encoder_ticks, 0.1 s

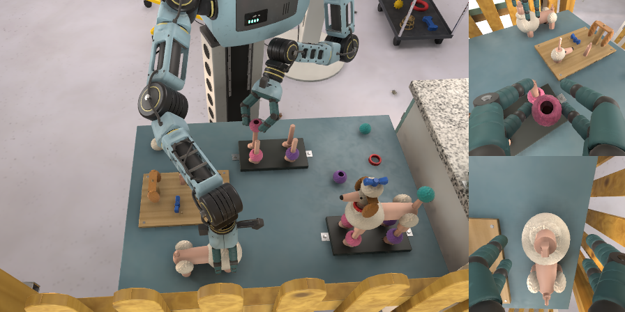R joints 59 34 -44 53 53 -94 27, 592 -360 94, 0 0 -100, 94 -34 0, 99, tips 19 -58 131, 19 58 131, -19 58 131, -19 -58 131. L joints 14 14 -70 129 -2 -73 115, 313 -131 140, 48 -62 -62, -79 -61 0, 33, tips 19 24 131, 19 -25 131, -19 -26 132, -19 26 131. Torso joints 686. Base. Camera 916 -486 981, -51 25 -82, 43 90 0
2719,2436,1551,2652,2655,975,2350,99,19,-58,131,19,58,131,-19,58,131,-19,-58,131,2209,2210,1255,3520,2030,1222,3356,33,19,24,131,19,-25,131,-19,-26,132,-19,26,131,686,0,0,2048

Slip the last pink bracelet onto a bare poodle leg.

2719,2435,1551,2651,2655,976,2350,100,19,-58,131,19,58,131,-19,58,131,-19,-58,131,2182,2240,1242,3467,2002,1312,3369,33,19,25,131,19,-24,131,-19,-14,128,-19,14,129,686,0,0,2048
